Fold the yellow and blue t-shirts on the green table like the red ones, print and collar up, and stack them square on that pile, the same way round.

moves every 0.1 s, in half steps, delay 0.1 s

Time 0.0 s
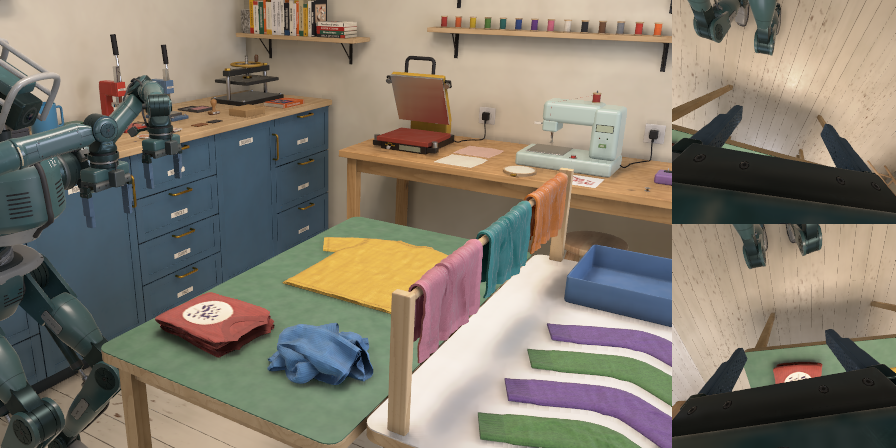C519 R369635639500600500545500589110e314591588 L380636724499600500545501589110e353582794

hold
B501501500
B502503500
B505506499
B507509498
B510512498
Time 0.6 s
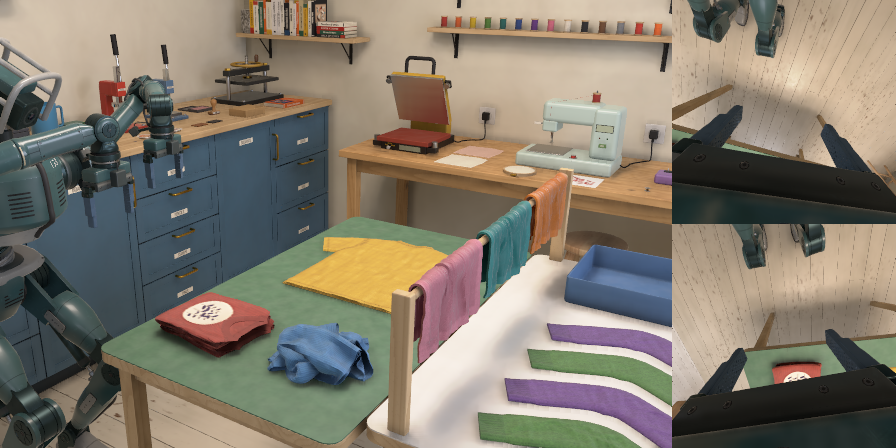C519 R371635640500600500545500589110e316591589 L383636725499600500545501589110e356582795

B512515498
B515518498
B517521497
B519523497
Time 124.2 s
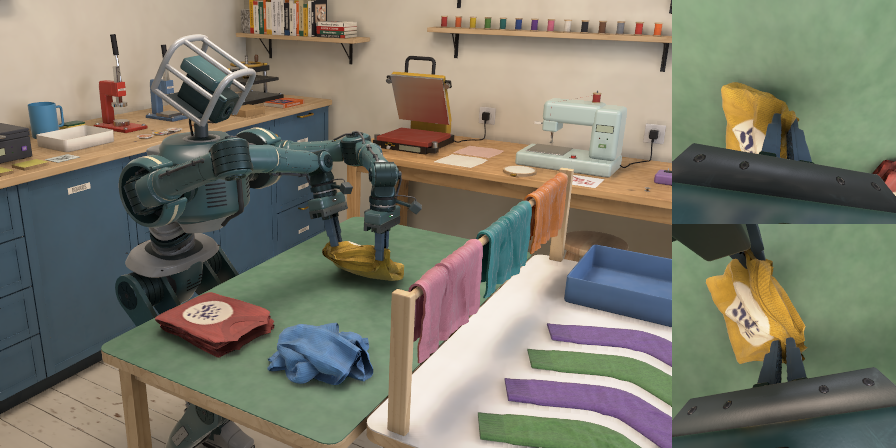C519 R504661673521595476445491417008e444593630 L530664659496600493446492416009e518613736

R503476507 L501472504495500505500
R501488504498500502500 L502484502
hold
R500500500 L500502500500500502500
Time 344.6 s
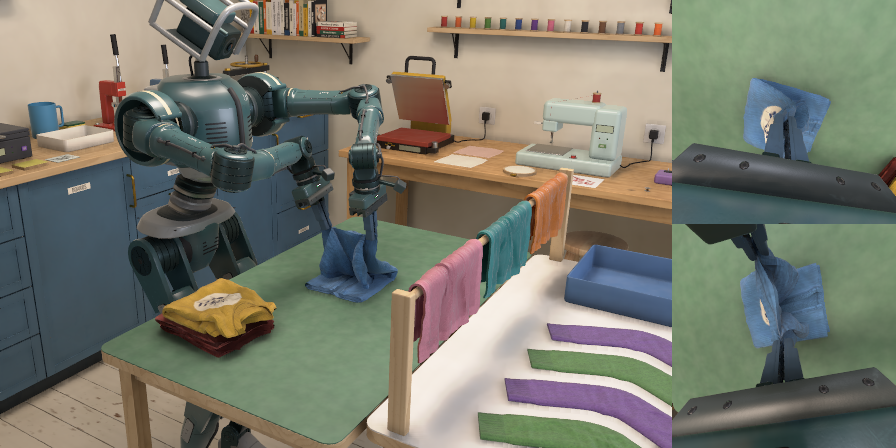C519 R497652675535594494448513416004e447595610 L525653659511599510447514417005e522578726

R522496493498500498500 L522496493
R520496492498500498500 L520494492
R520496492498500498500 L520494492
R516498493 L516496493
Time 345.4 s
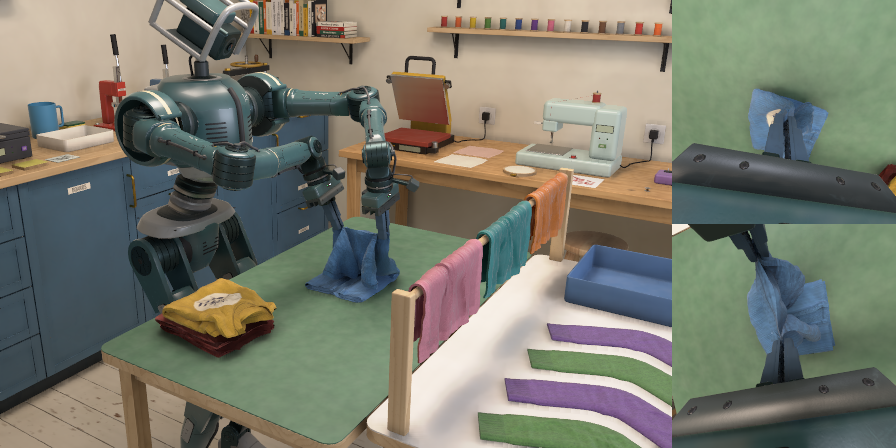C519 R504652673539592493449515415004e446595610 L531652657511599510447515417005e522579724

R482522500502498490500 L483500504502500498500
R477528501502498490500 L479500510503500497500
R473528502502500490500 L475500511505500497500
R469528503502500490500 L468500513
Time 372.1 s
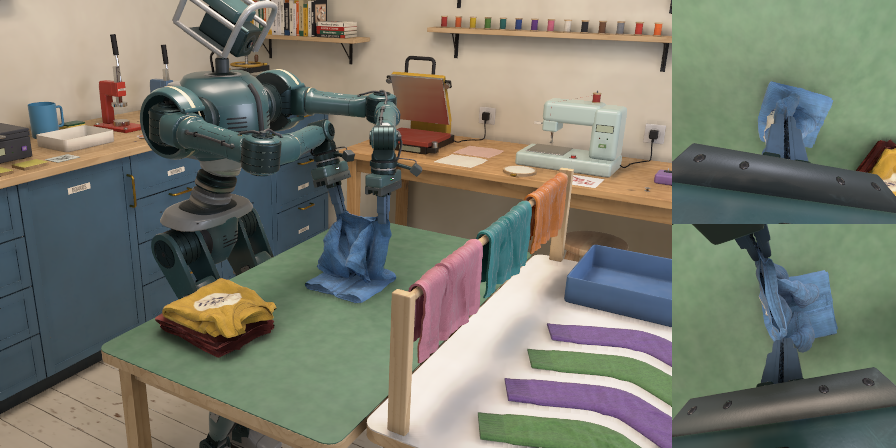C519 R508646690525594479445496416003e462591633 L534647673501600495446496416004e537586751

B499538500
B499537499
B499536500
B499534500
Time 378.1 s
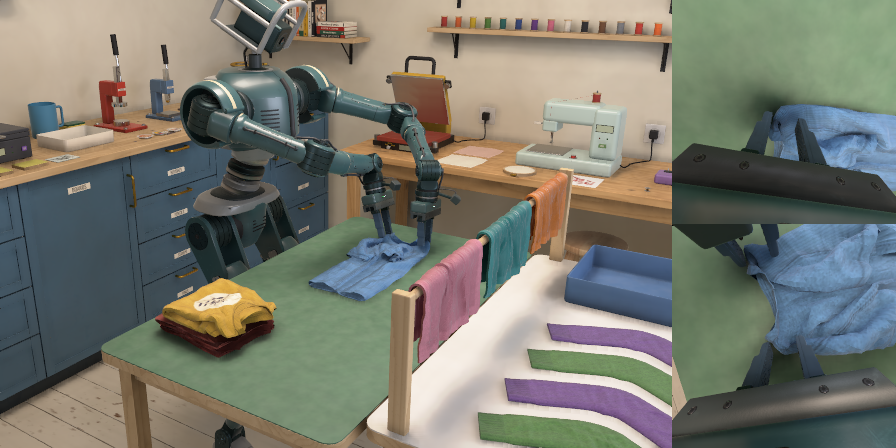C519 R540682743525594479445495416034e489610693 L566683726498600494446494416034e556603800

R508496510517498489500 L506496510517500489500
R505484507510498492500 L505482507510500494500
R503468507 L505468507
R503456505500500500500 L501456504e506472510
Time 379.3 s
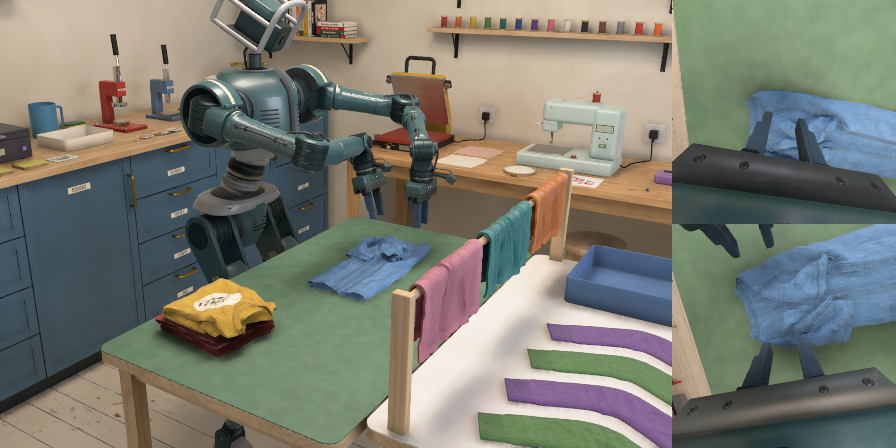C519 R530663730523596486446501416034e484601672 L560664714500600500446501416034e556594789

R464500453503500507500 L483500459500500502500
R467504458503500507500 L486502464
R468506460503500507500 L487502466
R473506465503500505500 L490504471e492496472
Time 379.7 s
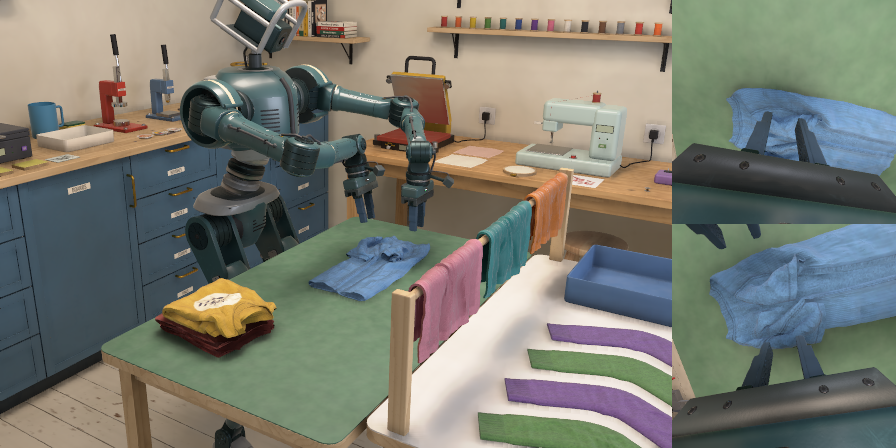C519 R523664721519597488446500416034e478601662 L557664706500600500446500416034e554595781

R478506470503500503500 L493504476
R486506482502500502500 L497502485
hold
hold
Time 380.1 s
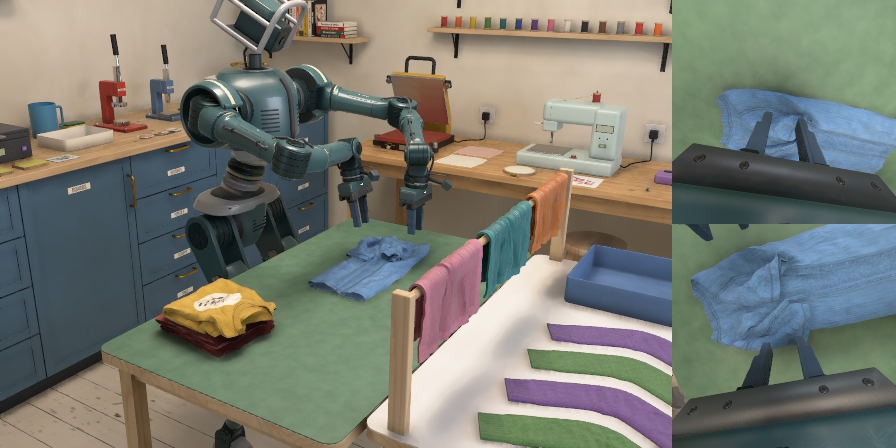C519 R521665718518598489446500416034e475602658 L556665704500600500446500416034e553595777

hold
R500498500500494502490 L503498505
R498500500500488502500 L508498510
R496500499499482504500 L511496513
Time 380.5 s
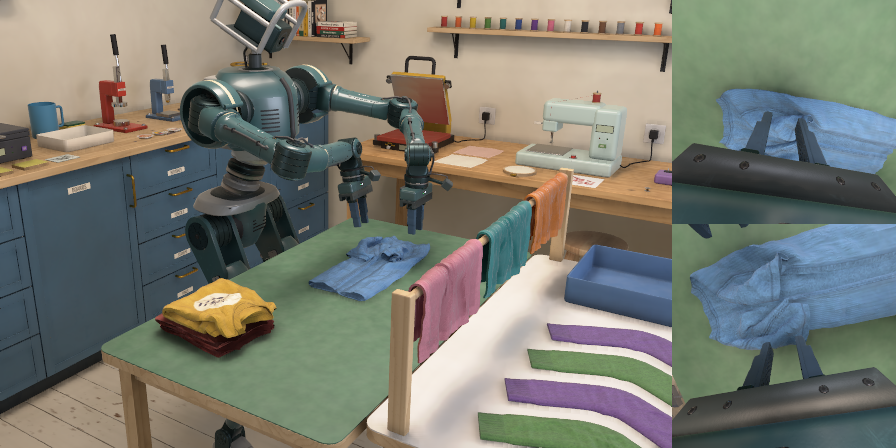C519 R521665718517598490449500414024e475601658 L557665705500600500446500416034e554595778

R494500499497480503500 L512496511
R494500499497478503500 L511494513
R494502501499476504500 L513494515
R496502499499474506500 L515494516
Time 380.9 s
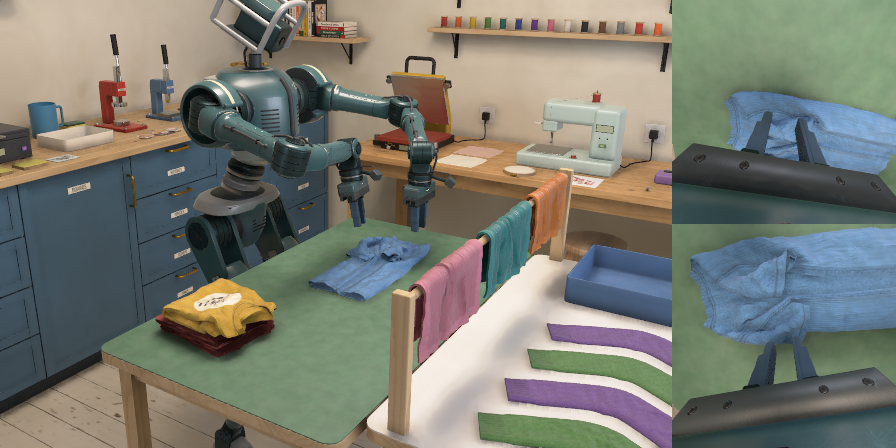C519 R519665718516598491464497407024e475600657 L560664708500600500446500416034e555594781

R494502499499472506500 L517496516
R494502499499470506500 L518496519
R494504499499468506500e501484496 L518496520
R494504499499468506500 L518494520
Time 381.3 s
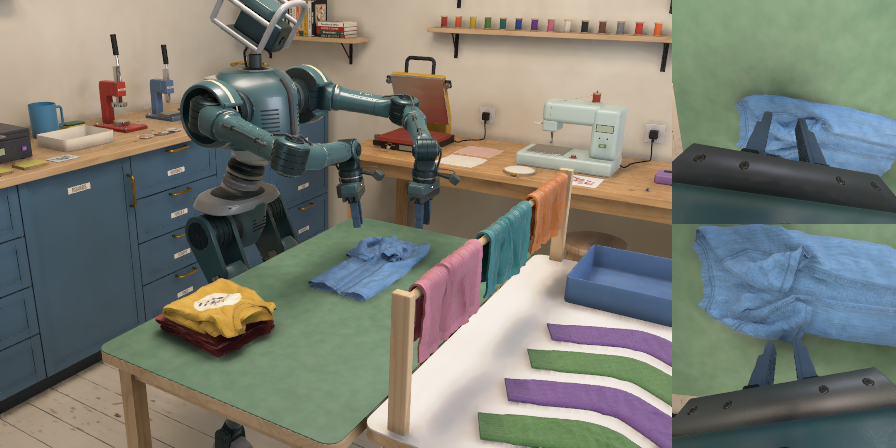C519 R518666717514599493485495401024e474598656 L563663711500600500446500416034e556594785

R494504499499468506500 L520496521
R492504498496466507500 L520496521
R494506499496464507500 L519498523
R496506501499464506500 L520498521
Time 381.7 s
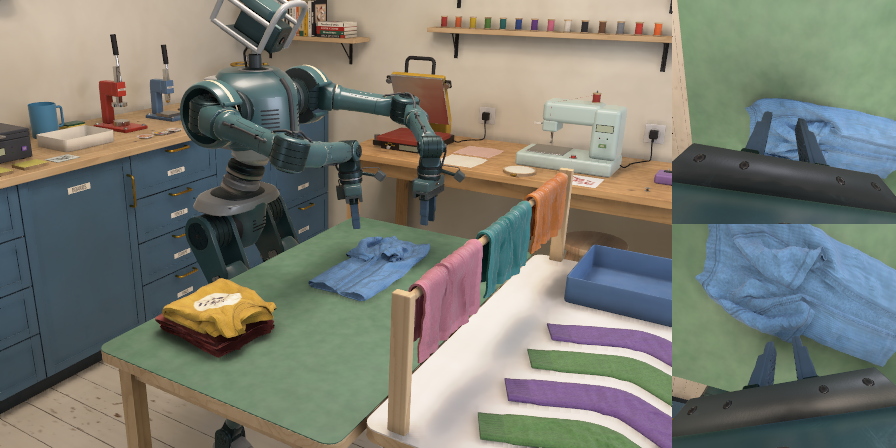C519 R517667717511599494510493401024e475597656 L567662716500600500446500416034e556593789

R494506501499464506500 L522498521
R494506499499466506500 L522498521
R494506499498464508500 L521500523
R496506499499466506500 L521500523
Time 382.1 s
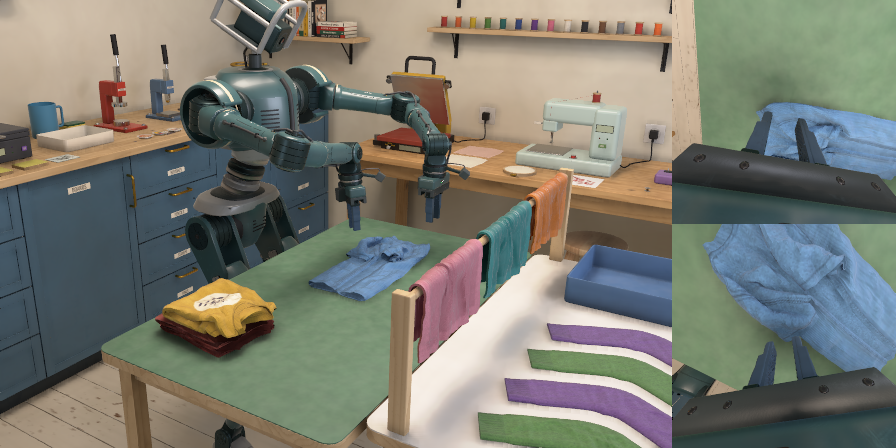C519 R516668717508600496536493407024e475596656 L572662720500600500446500416034e557593793

R496508499501470504500 L522500521e502492517
R497510497501472504500 L522500521
R497512497501472504500 L520500521
R496512499501472504500 L518500520
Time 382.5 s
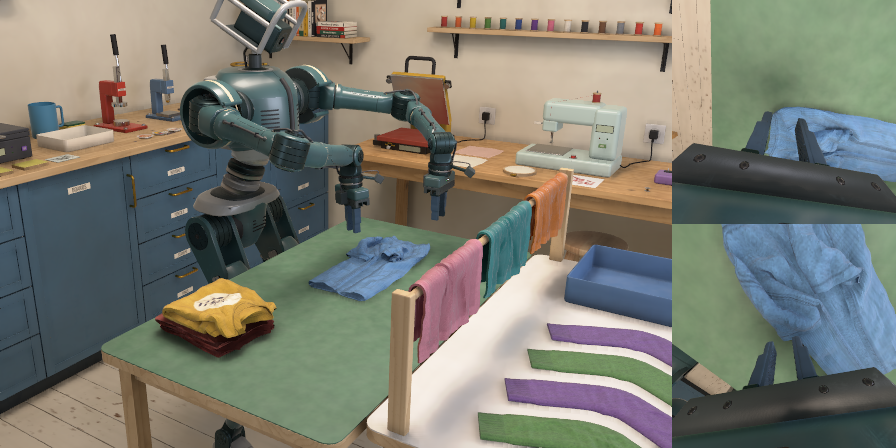C519 R515670717505600497556495417024e474596655 L576662725500600500446500416034e557592797

R496514499501472504500 L518500520
R498514500501474504500 L518500519
R498514500502476502500 L518502519
R498514500502478502500 L517500516
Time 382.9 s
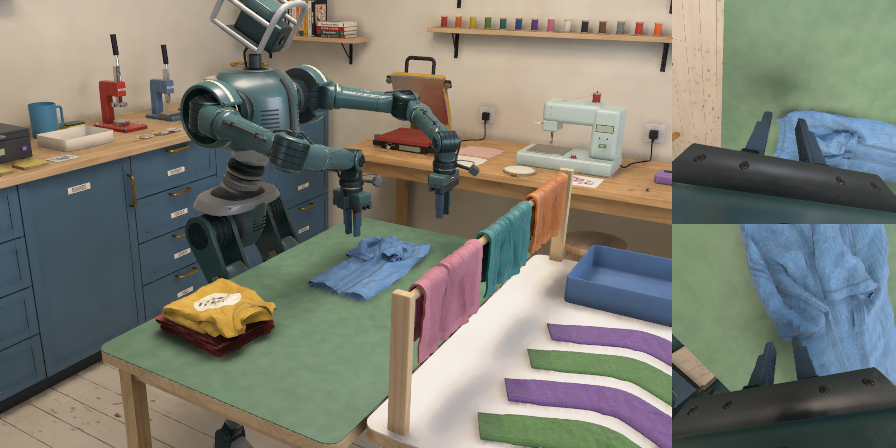C519 R514673716503600499571497430024e474597655 L580662729500600500446500416034e558592800

R498514500502480502500 L515500516
R498512500502480502500 L513500513
R498510500500482502500 L513500513
R498510500500484502500 L512500511
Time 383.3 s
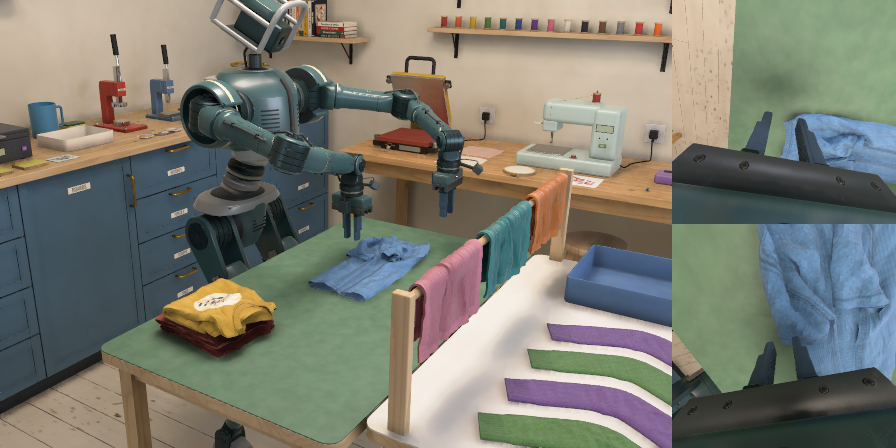C519 R514675716501600500580499440024e474598656 L583662732500600500446500416034e558592801

R500510500500486502500 L510500510
hold
hold
hold
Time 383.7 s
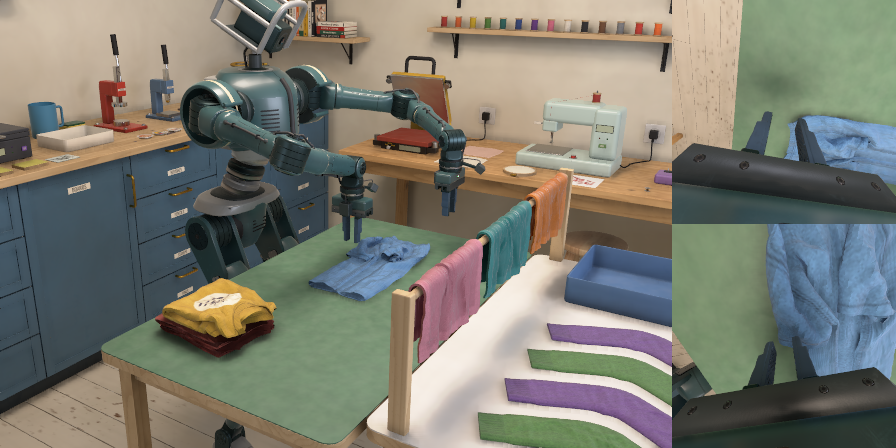C519 R514677716500600500584499446024e474598656 L584662733500600500446500416034e558592802

hold
R498504500 L500500500
R498508500498500498500
R496514499497500495500
R496518501495500493500
R498522502494500492500
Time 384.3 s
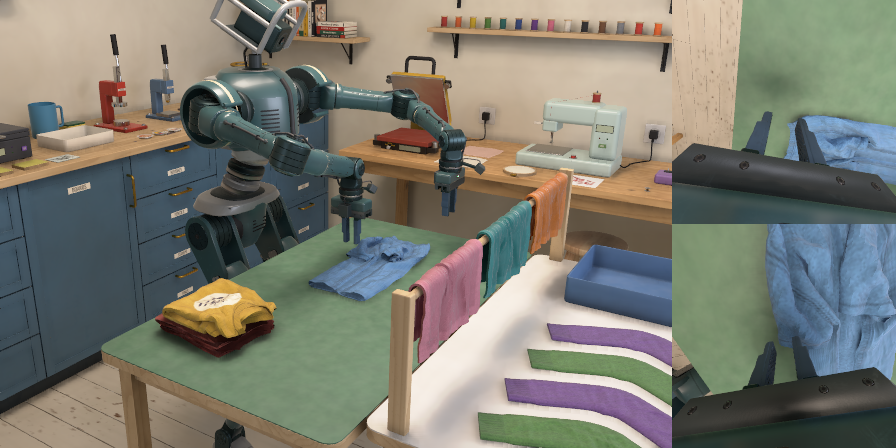C519 R513679716503600498584497446024e474599656 L584662733500600500446500416034e558592802

R498524500495500493500
R498528500497500495500
R498528498498500498500
R502526500
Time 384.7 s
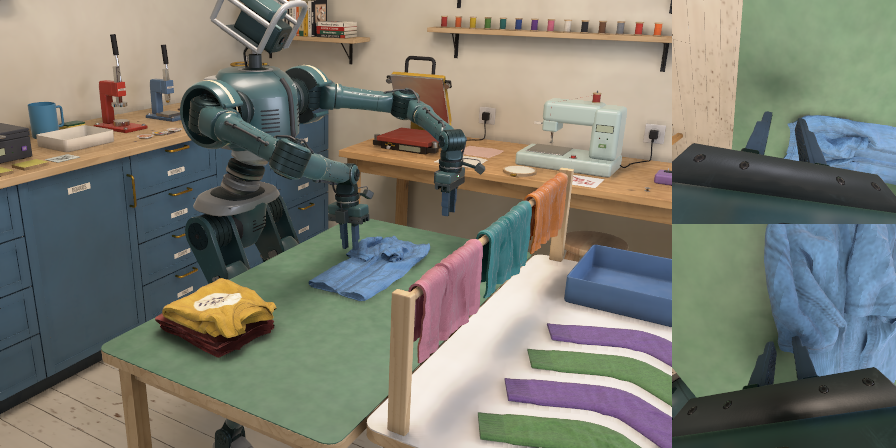C519 R513684716507600495584491446024e474602657 L584662733500600500446500416034e558592802

R500522500
R500514500
hold
hold
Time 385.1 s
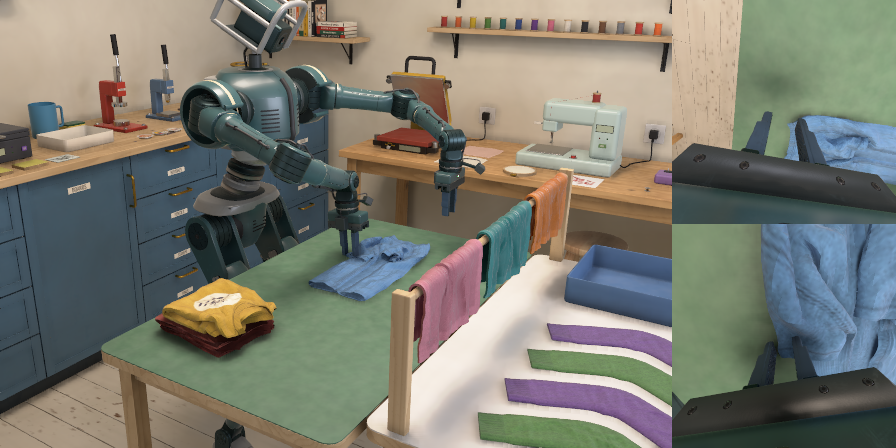C519 R513688716507600495584491446024e474604658 L584662733500600500446500416034e558592802

R500500500500500500476
hold
hold
hold
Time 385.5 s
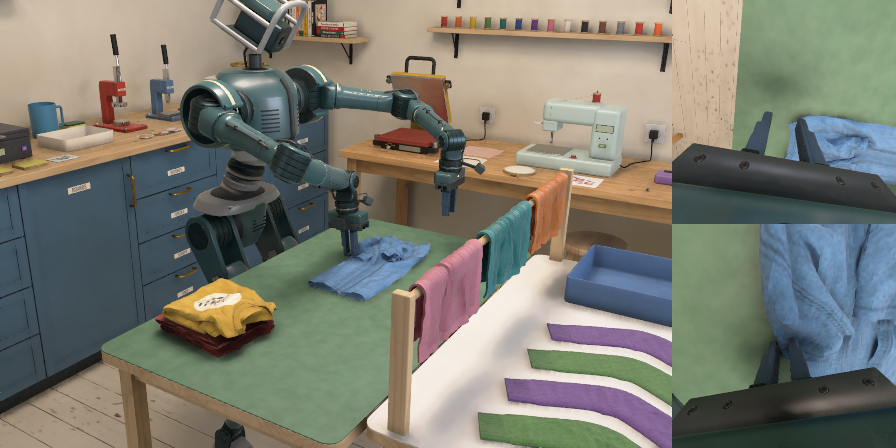C519 R513688716508600495584491446006e474604658 L584662733500600500446500416034e558592802

hold
hold
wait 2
R502488498
R506472499500502500500
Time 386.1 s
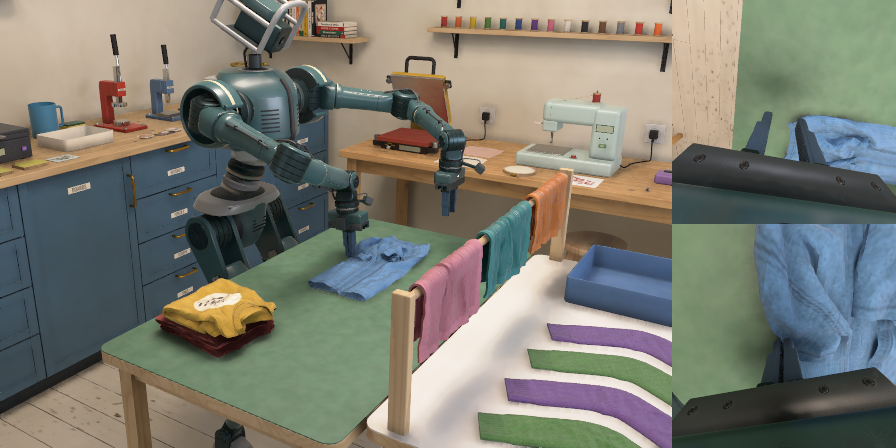C519 R513687716507600495584491446002e474603658 L584662733500600500446500416034e558592802

R511458498
R513452499502504500500
R517452498503504503500
R521454499507504506500e503474497
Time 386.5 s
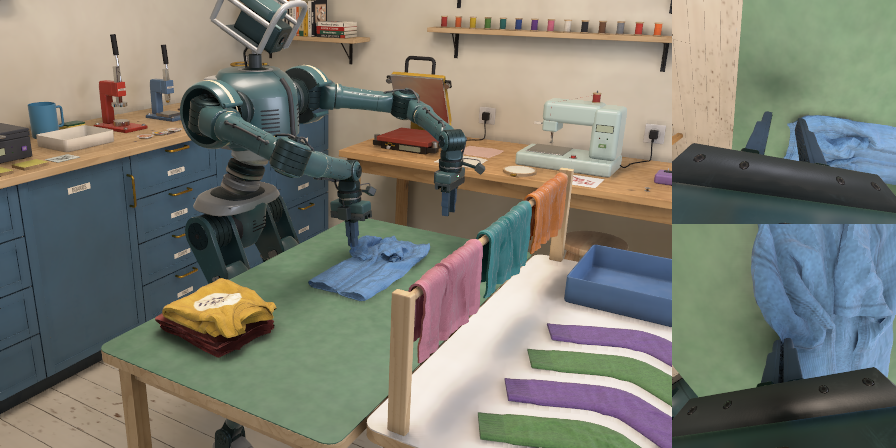C519 R516678716507600496582492444002e475598656 L584662733500600500446500416034e558592802

R523460499509504506500e504476499
R525462499509506504500
R523472499507504504500
R521478499505504503500
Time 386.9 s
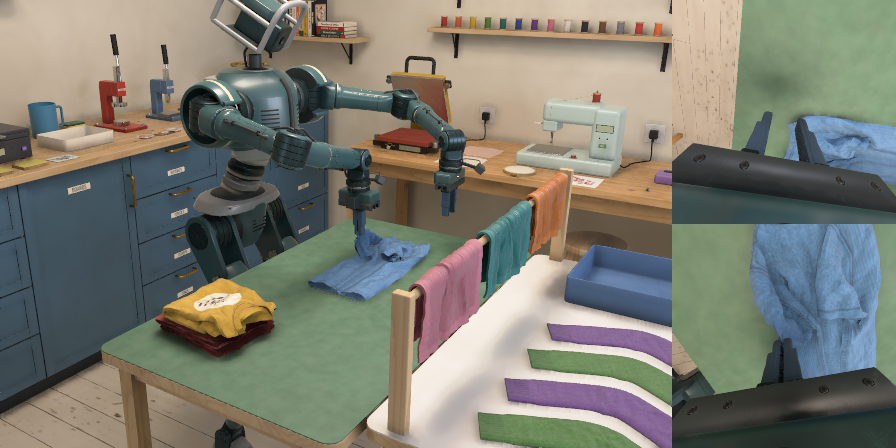C519 R521669715503600502581499441002e475594656 L584662733500600500446500416034e558592802

R510490500
R504496501
hold
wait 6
R513496499503502503500 L503500503
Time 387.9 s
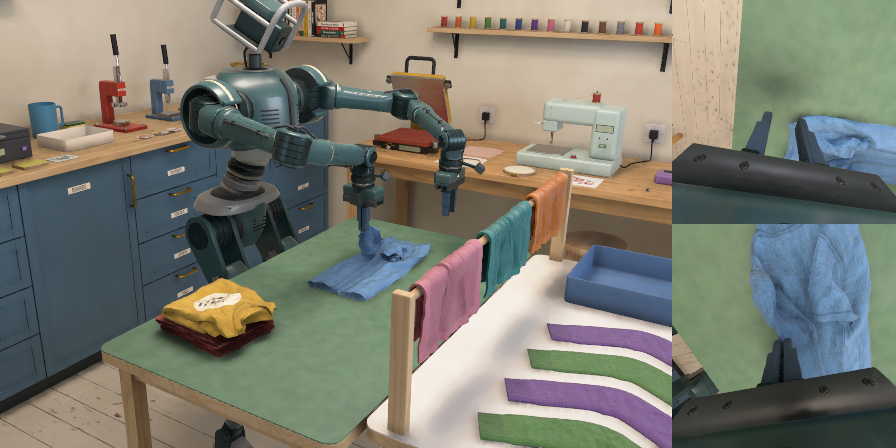C519 R522668716502600503580500440002e476594656 L584662733500600500446500416034e558592802

R525492498505504503500 L505498505
R533490497507504506500 L506498508
R537490498509506506500 L508498508
R544492498511508507500 L510496510
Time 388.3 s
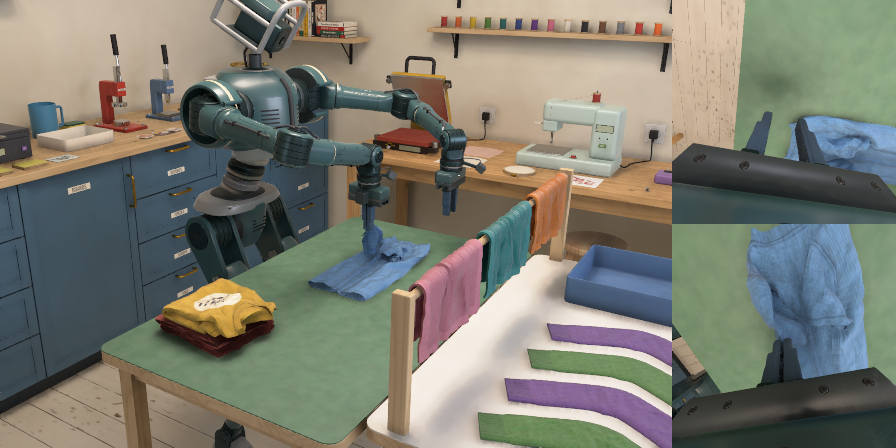C519 R527667715499600507579505438002e477595659 L585661735500600500446500416034e558592803

R546496496511508507500 L512496511
R550500497513506507500 L514496511
R550506497513508507500 L514496511
R550516497515508507500 L511496513
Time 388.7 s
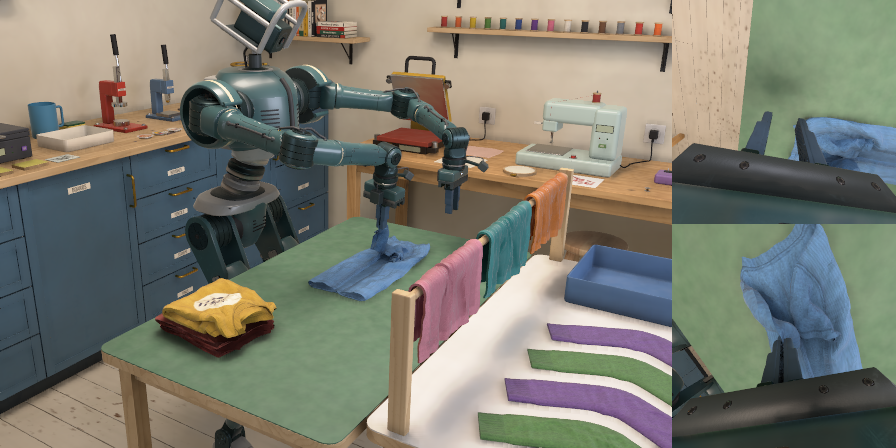C519 R537666715494599516575515435002e481597664 L588661737500600500446500416034e558592805

R548522495515508507500 L511496513
R543524493514508509500 L512496511
R536526494512508509500 L512498511
R531530497512506509500 L510498510
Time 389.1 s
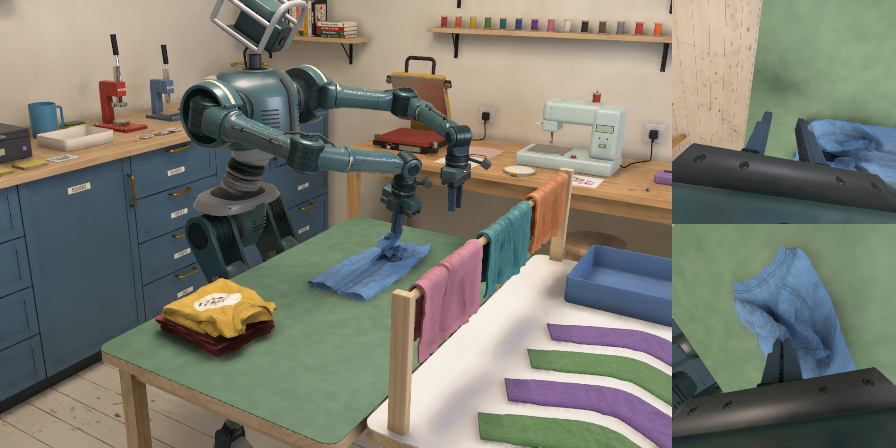C519 R548672714488596527569528433002e485603674 L591660739500600500446500416034e557591806

R528530496511506507500 L510498510
R521528497509506506500 L508498508
R515524495507504506500 L506498508
R509514498503502503500
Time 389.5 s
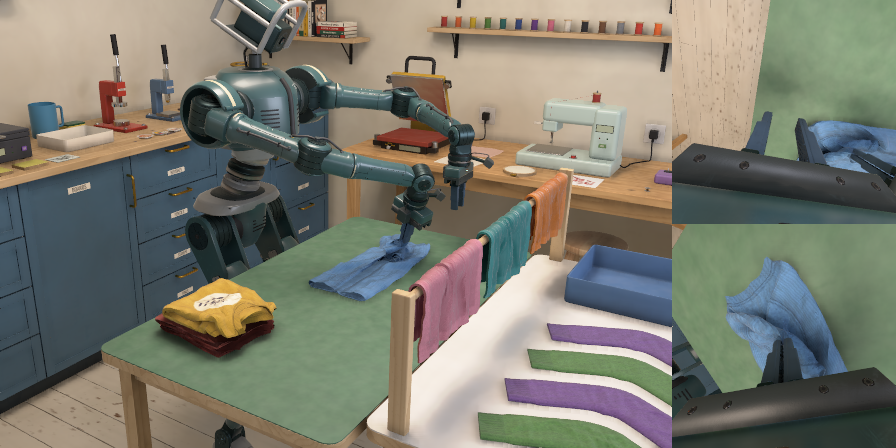C519 R552677713485593534565535433002e489606687 L592659741500600500446500416034e557591807

hold
hold
R498500498
hold
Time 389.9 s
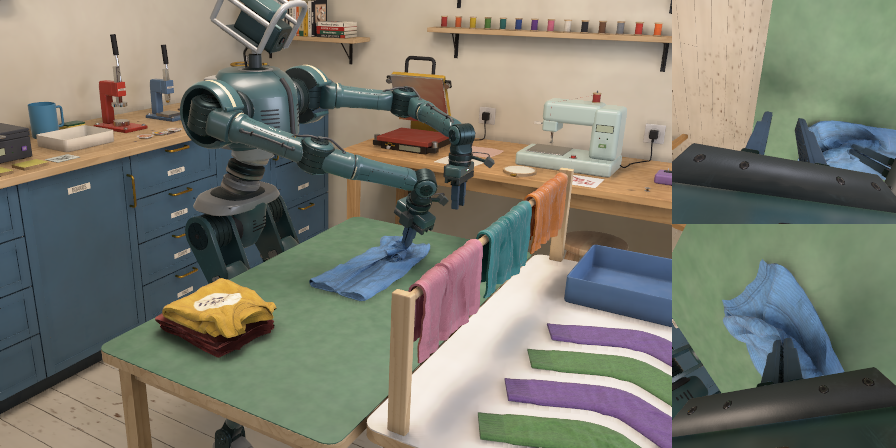C519 R552678713484592535564536433002e489606688 L592659741500600500446500416034e557591807

hold
hold
R495486505496498499500
R488470509493496496500
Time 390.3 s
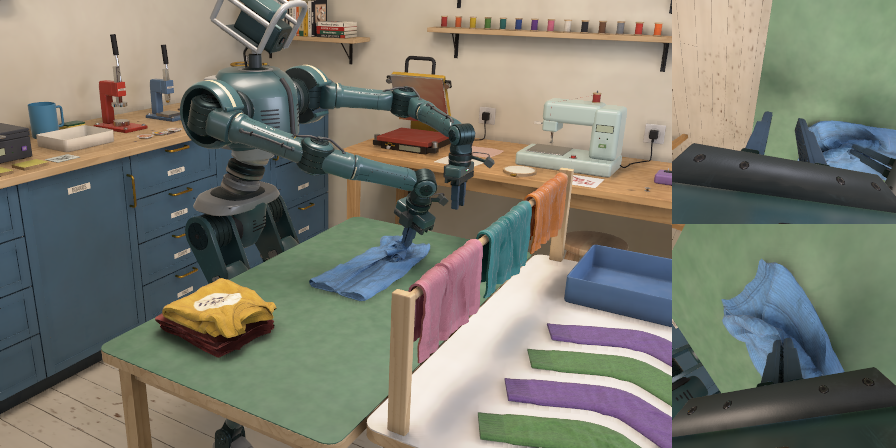C519 R552678713484593534564536432002e488606686 L592659741500600500446500416034e557591807

R481458512491496494500
R477454513489494493500
R469452518487492493500
R465452521485492493500
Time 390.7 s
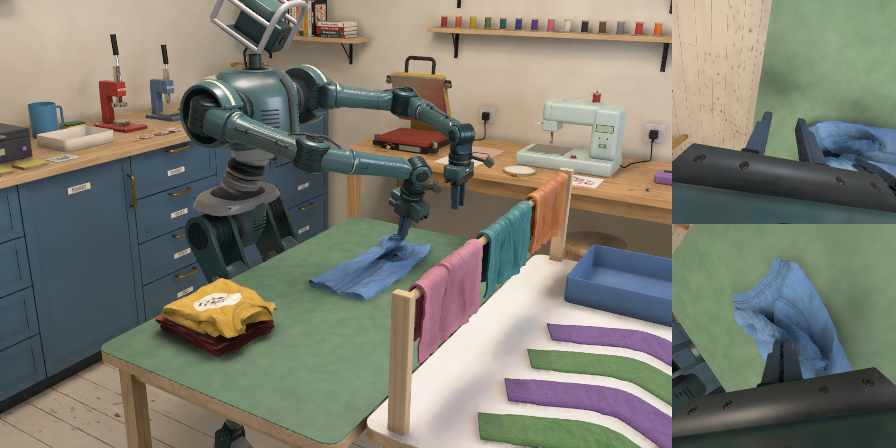C519 R547668716488596525569526433002e485600674 L592659741500600500446500416034e557591807

R462454524484492490500
R459456526484492488500
R455458529482492488500
R450460530482492488500
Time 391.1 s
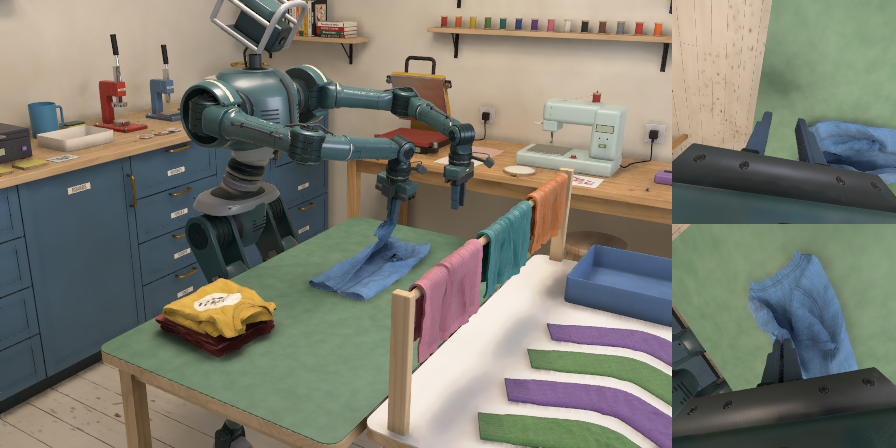C519 R540659720495599514574514434002e483592667 L592659741500600500446500416034e557591807

R447468533483490486500
R443476532483490486500
R446490531482492488500
R448498531484494488500
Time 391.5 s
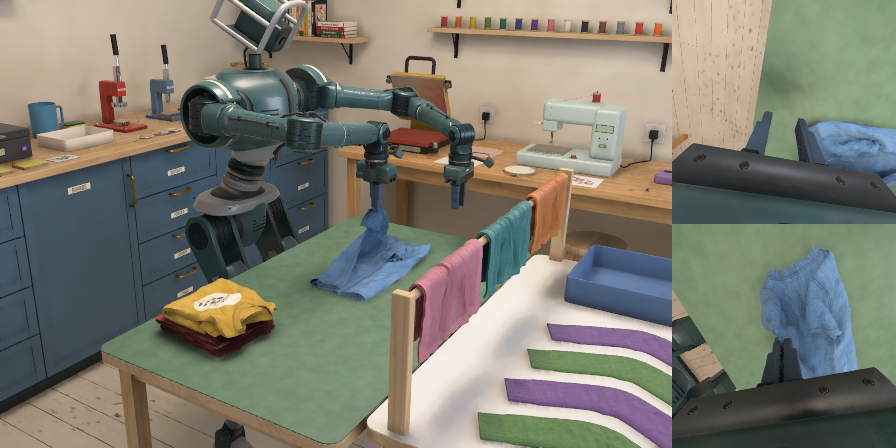C519 R529653727505600502579497438002e483585665 L592659741500600500446500416034e557591807

R450506530488494489500
R455508529490494491500
R459510526489496493500
R466510521491496494500
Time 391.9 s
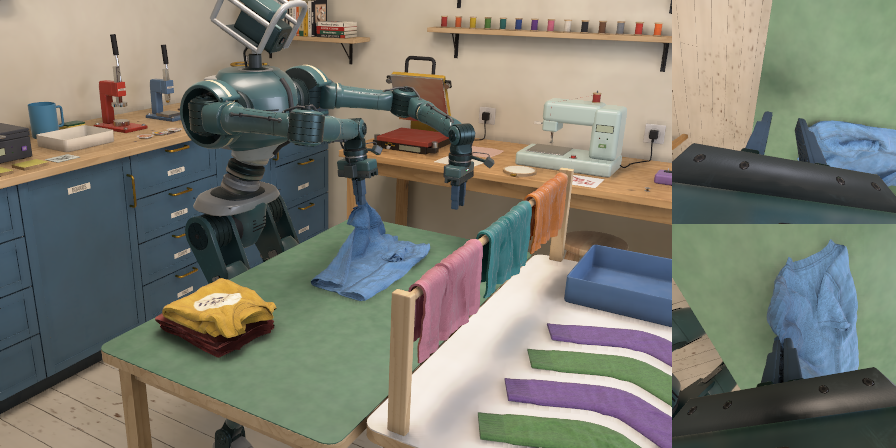C519 R517655734513599492581485443002e485583669 L592659741500600500446500416034e557591807

R481508510
R493504503
hold
hold
